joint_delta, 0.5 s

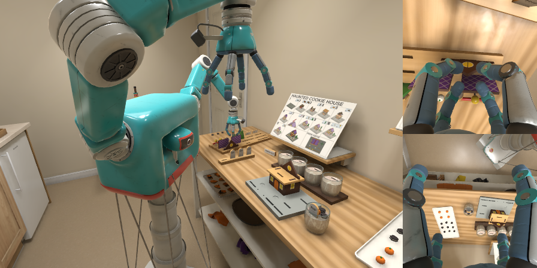R joints 131 62 -82 88 -48 110 151, 371 -194 531, 0 0 -100, 0 100 0, 126, tips 0 -73 123, 72 0 123, 0 72 123, -72 0 123. L joints 17 130 -68 117 -59 36 -94, 187 611 129, 1 0 -100, 19 -98 0, 28, tips 0 21 123, 21 0 123, 0 -21 123, -21 0 124. Torso joints 468. Base. Camera 469 -663 598, -35 88 -33, 93 35 -5

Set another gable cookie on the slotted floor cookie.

L484438446454480446430501t500500500i500500500m500499500r500500500 B500500500
